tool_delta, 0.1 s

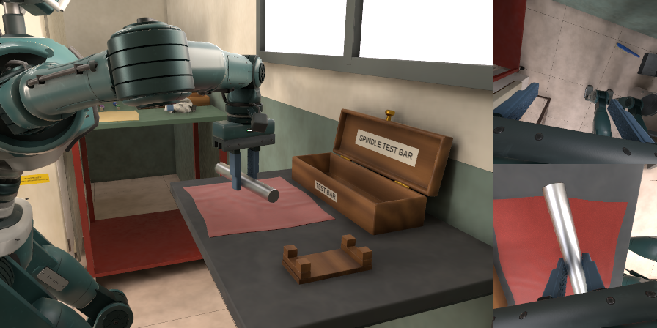R -6 264 759, 0 100 0, -85 -1 -52, 24. L -271 205 1387, 0 100 0, 39 0 -92, 110. Base. Camera 328, 0 29 96, 100 1 0

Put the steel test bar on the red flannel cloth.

R477500502500500517476 L500500500 B500500500
